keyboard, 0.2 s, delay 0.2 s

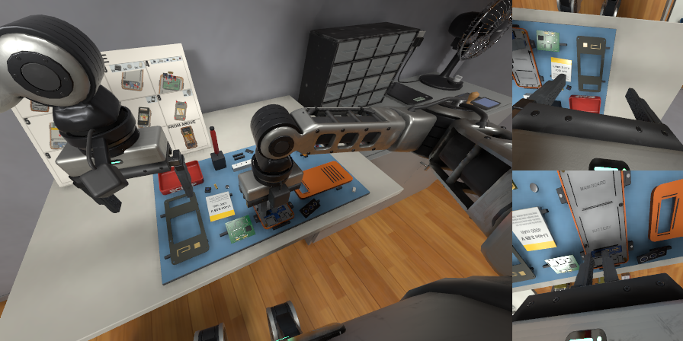R 27 366 219, 0 100 0, 91 0 40, 17. L -179 265 182, 0 100 0, -97 0 -26, 110. Base. Head -15 47. Camera 405, 0 74 68, 100 0 0

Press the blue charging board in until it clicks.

R> x17
